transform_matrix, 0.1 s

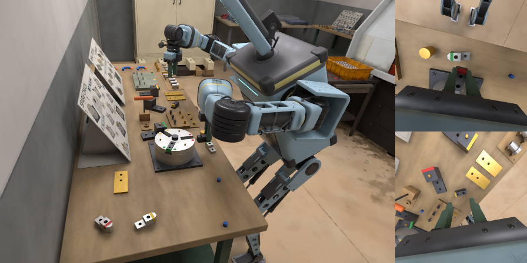R 379 -433 183, 0 -1 -100, -67 -74 0, 39. L 327 27 83, 0 0 -100, 1 100 0, 20. Base. Camera 672 862 661, -29 -80 -53, -95 29 8
right matrix: 0.744 -0.668 0.004 0.379 -0.668 -0.744 -0.007 -0.433 0.007 0.003 -1.000 0.183; gripper: 0.039
left matrix: -1.000 0.009 0.005 0.327 0.009 1.000 0.005 0.027 -0.005 0.005 -1.000 0.083; gripper: 0.020
base: 0.000 0.000 0.000

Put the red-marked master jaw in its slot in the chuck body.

left matrix: -0.996 -0.061 0.059 0.337 -0.061 0.998 -0.001 0.025 -0.059 -0.005 -0.998 0.085; gripper: 0.015
